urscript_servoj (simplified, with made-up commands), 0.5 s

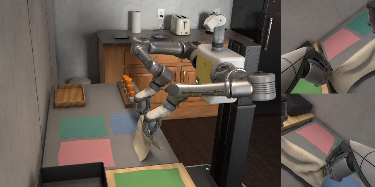R joints 102 12 -77 88 -117 89 -82, 520 198 137, 0 0 -100, 100 0 0, 0, tips 18 49 131, 24 64 134, 6 54 136, -11 53 131. L joints 61 102 -64 120 -105 49 -136, 518 394 136, 1 0 -100, -100 0 -1, 0, tips 19 -54 130, 24 -67 135, 7 -59 134, -11 -60 131. Torso joints 634. Base. Camera 862 1627 853, -21 -90 -38, -98 22 3
right: servoj([1.7723, 0.2075, -1.3449, 1.5367, -2.0498, 1.5549, -1.4345])
right: rq_move(255)
right: set_thumb([0.018, 0.049, 0.131])
right: set_index([0.024, 0.064, 0.134])
right: set_middle([0.006, 0.054, 0.136])
right: set_ring([-0.011, 0.053, 0.131])
left: servoj([1.0660, 1.7867, -1.1249, 2.0887, -1.8295, 0.8481, -2.3710])
left: rq_move(255)
left: set_thumb([0.019, -0.054, 0.130])
left: set_index([0.024, -0.067, 0.135])
left: set_middle([0.007, -0.059, 0.134])
left: set_ring([-0.011, -0.060, 0.131])
set_torso([0.634])
set_base([0.000, 0.000, 0.0000])

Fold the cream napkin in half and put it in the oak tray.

right: servoj([1.8049, 0.2251, -1.3177, 1.5336, -2.0143, 1.5726, -1.4575])
right: set_thumb([0.019, 0.067, 0.123])
right: set_index([0.023, 0.055, 0.131])
right: set_middle([0.006, 0.043, 0.131])
left: servoj([1.0951, 1.8035, -1.0963, 2.0759, -1.7621, 0.8870, -2.4189])
left: set_thumb([0.020, -0.068, 0.123])
left: set_index([0.023, -0.054, 0.130])
left: set_middle([0.006, -0.054, 0.131])
set_base([0.000, 0.000, -0.0001])
